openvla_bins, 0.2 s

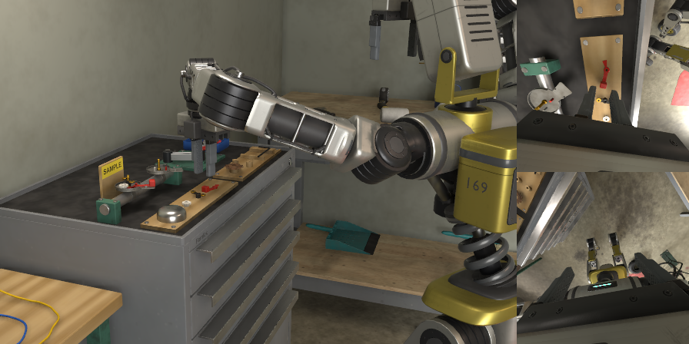R 307 -271 1395, -1 95 30, 82 -16 55, 110. L -117 -6 1341, 0 96 30, 80 18 -58, 26. Base. Camera 453, 1 -95 -30

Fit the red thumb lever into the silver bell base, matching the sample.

128 128 128 128 128 128 255 129 133 130 128 126 128 59 128 128 128
